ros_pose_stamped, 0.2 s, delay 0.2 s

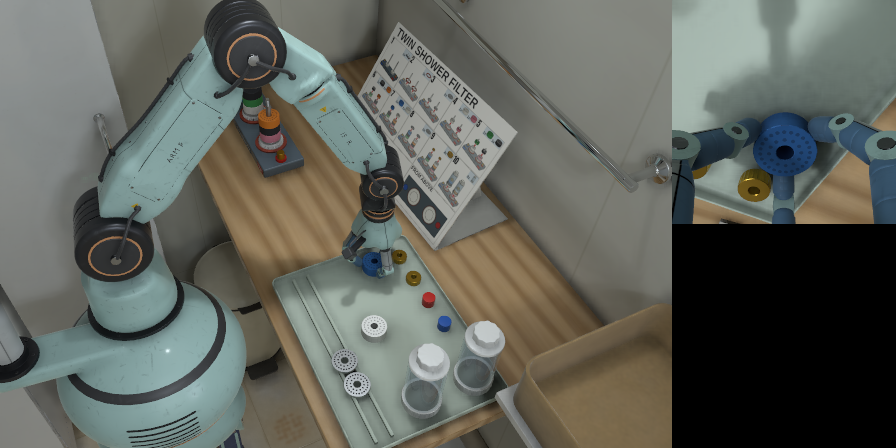R -30 -457 874, 0 0 -100, 100 8 0, 43, tips 0 -28 146, 26 15 146, -27 15 146. Base. Camera -811 -107 1950, 63 -22 -75, -32 -95 1
pose: {position: {x: -0.0298, y: -0.4565, z: 0.8741}, orientation: {x: 0.679, y: 0.734, z: -0.001, w: 0.002}}
gripper: {position: 0.0425}
thumb: {thumb_x: 0.0000, thumb_y: -0.0278, thumb_z: 0.1459}
index: {index_x: 0.0255, index_y: 0.0146, index_z: 0.1461}
middle: {middle_x: -0.0266, middle_y: 0.0150, middle_z: 0.1461}
base: {forward: 0.0000, left: 0.0000, turn_left: 0.000}

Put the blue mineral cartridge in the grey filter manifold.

pose: {position: {x: -0.0298, y: -0.4565, z: 0.8801}, orientation: {x: 0.679, y: 0.734, z: -0.002, w: 0.002}}
gripper: {position: 0.0275}
thumb: {thumb_x: 0.0000, thumb_y: -0.0163, thumb_z: 0.1417}
index: {index_x: 0.0101, index_y: 0.0062, index_z: 0.1394}
middle: {middle_x: -0.0115, middle_y: 0.0067, middle_z: 0.1400}
base: {forward: -0.0001, left: 0.0000, turn_left: 0.000}
